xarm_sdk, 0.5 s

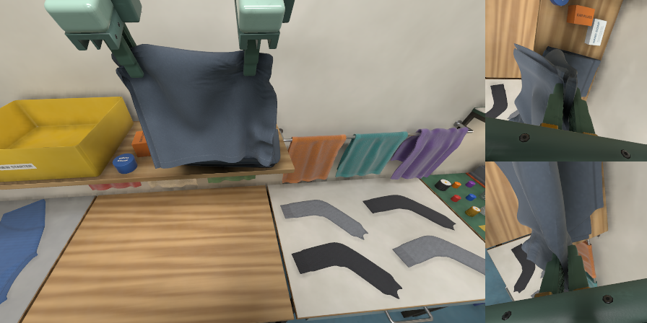R 456 -14 737, 46 4 -89, 88 8 46, 7. L 443 174 739, 46 4 -89, 88 8 46, 9. Base. Head 0 42. Camera 106 -2 832, 74 0 -67, 0 -100 0
right.set_servo_cartesian([455.6, -13.6, 737.0, 152.4, -0.1, 95.4])
right.set_gripper_position(54)
left.set_servo_cartesian([443.5, 174.2, 738.9, 152.5, 0.0, 95.0])
left.set_gripper_position(69)
base.move(0.0, 0.0, 0.0)
head.move(0.0, 42.1)

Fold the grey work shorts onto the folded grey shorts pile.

right.set_servo_cartesian([452.6, -11.1, 738.4, 152.1, 0.1, 95.4])
right.set_gripper_position(32)
left.set_servo_cartesian([440.5, 176.8, 740.0, 152.3, 0.1, 95.0])
left.set_gripper_position(44)
base.move(-0.3, 0.4, 0.0)
